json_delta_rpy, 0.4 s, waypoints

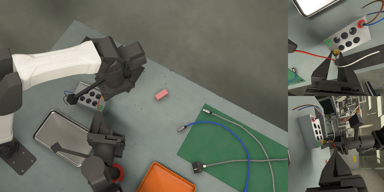R 304 120 120, 83 54 -11, 9 6 99, 0. L 374 162 64, 1 -1 -100, 43 90 0, 22. Camera 198 -151 962, 27 23 -94, 64 -77 0

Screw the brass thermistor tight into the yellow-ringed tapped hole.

{"right": {"position": {"x": 0.0, "y": 0.0, "z": 0.1}}, "left": {"position": {"x": -0.8, "y": -0.5, "z": 0.1}, "rotation": {"roll": 0.1, "pitch": 0.1, "yaw": 1.4}, "grip": 0.29}}
